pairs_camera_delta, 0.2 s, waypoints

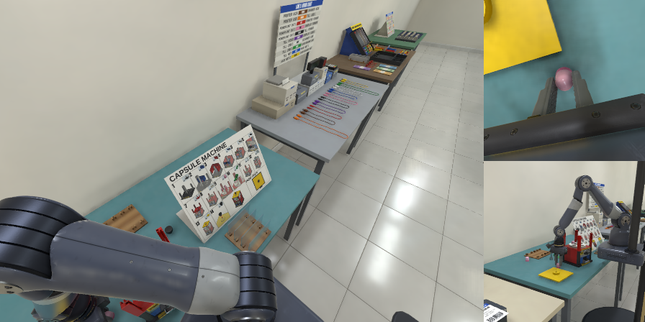R -424 483 608, 0 72 70, -70 -50 51, 25. Base. Camera 1560, 0 -72 -70

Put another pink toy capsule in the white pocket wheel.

position x=+0 y=-21 z=-21 rotation rx=+0.4 ry=+0.2 rz=-0.3 grip=-3 | base forward=+0 left=+0 turn_left=+0.0
